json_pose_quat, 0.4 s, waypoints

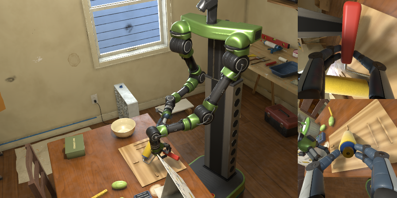R 420 -131 924, 77 10 -63, -35 -76 -54, 35, tips 0 -27 144, 12 25 146, -12 26 146. L 500 26 859, -67 -4 -74, 73 9 -67, 23, tips 0 20 144, 12 -20 146, -12 -21 146. Base. Camera 1495 1147 2166, -54 -67 -51, -75 66 -8
{"right": {"position": [0.420, -0.131, 0.924], "rotation": [0.188, -0.857, 0.288, -0.385], "gripper": 0.035, "thumb": [0.000, -0.027, 0.144], "index": [0.012, 0.025, 0.146], "middle": [-0.012, 0.026, 0.146]}, "left": {"position": [0.500, 0.026, 0.859], "rotation": [0.254, -0.623, -0.694, 0.256], "gripper": 0.023, "thumb": [0.000, 0.020, 0.144], "index": [0.012, -0.020, 0.146], "middle": [-0.012, -0.021, 0.146]}, "base": [0.000, 0.000, 0.000]}

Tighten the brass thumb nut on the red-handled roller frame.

{"right": {"position": [0.419, -0.130, 0.924], "rotation": [0.135, -0.884, 0.185, -0.408], "gripper": 0.038, "thumb": [0.000, -0.028, 0.145], "index": [0.012, 0.027, 0.146], "middle": [-0.012, 0.027, 0.147]}, "left": {"rotation": [0.256, -0.621, -0.694, 0.258], "gripper": 0.009, "thumb": [0.000, -0.005, 0.133], "index": [0.012, 0.004, 0.136], "middle": [-0.012, 0.005, 0.134]}}
